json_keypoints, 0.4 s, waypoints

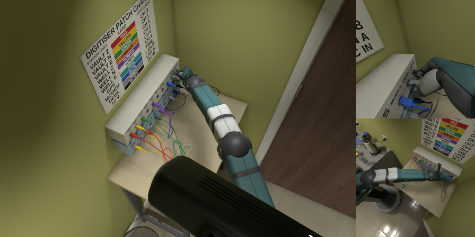R 656 619 1094, 0 75 -67, 100 -4 -5, 0, tips 11 39 123, 16 61 125, 7 45 63. Base. Camera -100 179 2004, 49 29 -82, 45 -89 -4
{"arm": {"points": [656.7, 529.6, 1174.3, 646.1, 619.6, 1094.9, 666.1, 618.8, 1093.9], "thumb": [10.9, 38.7, 122.9], "index": [15.5, 60.5, 124.9], "middle": [6.8, 45.0, 62.6]}, "base": [0.0, 0.0, 0.000]}

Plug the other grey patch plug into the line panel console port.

{"arm": {"points": [655.4, 531.6, 1176.7, 644.8, 621.9, 1097.7, 665.1, 621.1, 1096.7], "thumb": [18.7, 65.2, 110.3], "index": [21.3, 32.0, 111.7], "middle": [6.6, 44.7, 63.3]}}
